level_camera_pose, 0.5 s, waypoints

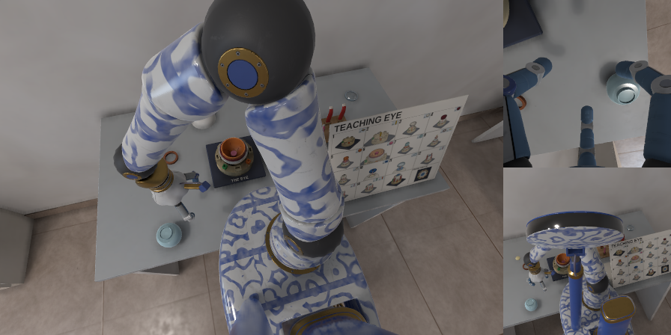R -187 627 202, 10 99 1, -54 6 -84, 80, tips 0 -54 147, 39 23 147, -39 22 146. Base. Head -15 64. Camera 762, 0 90 44, 100 0 0
R453657301510599501446506416080t500500500i500500500m500500500 B500500500 E500500

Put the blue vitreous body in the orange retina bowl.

R436666284501600500445501416082t500504500i503501500m497502500
